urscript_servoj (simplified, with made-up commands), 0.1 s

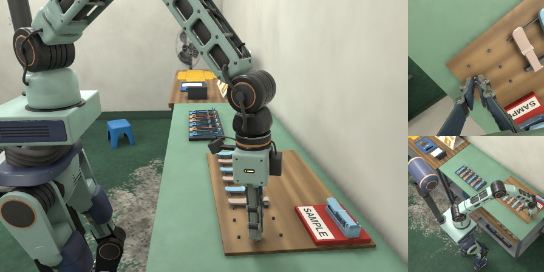R joints 32 52 -2 86 4 37 -15, 524 -319 41, 8 -3 -100, 37 93 0, 11. Torso joints 439. Base. Camera 394 -793 435, 5 93 -38, 100 -5 0
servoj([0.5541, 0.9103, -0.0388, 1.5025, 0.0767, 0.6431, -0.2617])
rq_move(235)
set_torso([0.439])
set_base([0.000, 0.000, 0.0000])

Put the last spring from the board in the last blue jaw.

servoj([0.5485, 0.8779, -0.0410, 1.5154, 0.0757, 0.6621, -0.2567])
rq_move(239)
